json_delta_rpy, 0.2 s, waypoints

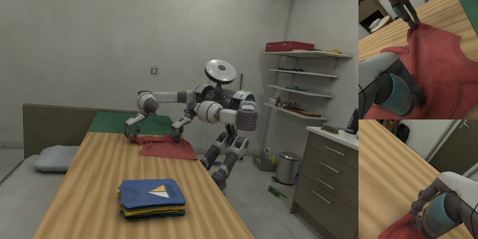R 832 -188 33, 1 -1 -100, 90 -43 1, 0, tips 23 51 152, 36 66 154, 6 64 152. L 552 -38 24, -4 1 -100, -98 20 4, 0, tips 17 -61 148, 30 -56 152, 5 -65 155. Base. Camera 1806 1047 551, -74 -64 -22, -67 73 11

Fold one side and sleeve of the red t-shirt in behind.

{"right": {"position": {"x": 37.3, "y": -13.8, "z": 2.0}, "rotation": {"roll": 0.2, "pitch": 0.3, "yaw": 0.0}, "thumb": {"thumb_x": 3.1, "thumb_y": 29.8, "thumb_z": -14.0}, "index": {"index_x": -7.7, "index_y": -19.8, "index_z": -9.9}, "middle": {"middle_x": 0.8, "middle_y": -7.5, "middle_z": -3.6}}, "left": {"position": {"x": -0.6, "y": 1.9, "z": -2.1}, "rotation": {"roll": -0.2, "pitch": 0.4, "yaw": 0.0}, "thumb": {"thumb_x": 8.0, "thumb_y": -20.1, "thumb_z": -9.8}, "index": {"index_x": -0.2, "index_y": 15.6, "index_z": -8.2}, "middle": {"middle_x": 2.3, "middle_y": 14.3, "middle_z": -7.1}}, "base": {"forward": 0.4, "left": 0.4, "turn_left": 0.0}}
